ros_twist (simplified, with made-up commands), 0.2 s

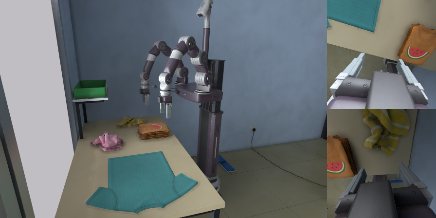R 419 -131 185, 0 0 -100, 0 -100 0, 94. L 420 337 232, 0 0 -100, 0 -100 0, 94. Base. Camera 855 1446 639, -34 -89 -30, -93 36 0

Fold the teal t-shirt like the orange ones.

right_twist: {linear: {x: 0.001, y: 0.003, z: 0.000}, angular: {x: 0.00, y: 0.00, z: 0.00}}
right_gripper: {position: 0.094}
left_twist: {linear: {x: 0.002, y: 0.003, z: -0.002}, angular: {x: 0.00, y: 0.00, z: 0.00}}
left_gripper: {position: 0.094}
cmd_vel: {linear: {x: 0.026, y: 0.126}, angular: {z: -0.01}}
